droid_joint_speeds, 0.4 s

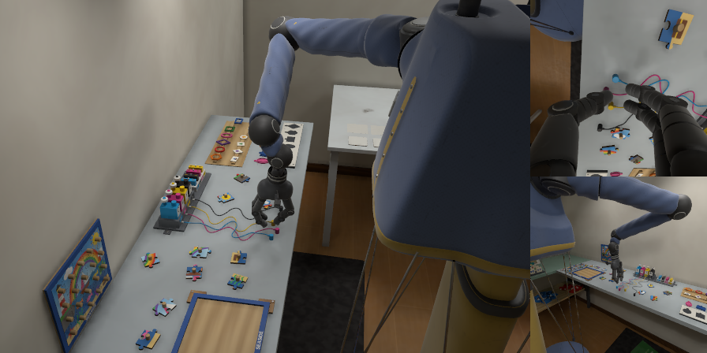R joints 78 46 -118 132 -74 -36 165, 451 -253 876, 10 -12 -99, 98 18 8, 18, tips 0 -21 175, 15 20 177, -15 20 177. Torso joints 874. Base. Camera 265 1012 1842, 14 -84 -53, -99 -17 1

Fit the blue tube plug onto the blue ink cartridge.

[-0.07, -0.08, -0.08, -0.06, 0.05, -0.15, -0.21, 0.95, 0.000, 0.001, 0.002, 0.000, -0.003, -0.001, 0.000, 0.001, 0.000, 0.001, 0.000, 0.000, 0.000]
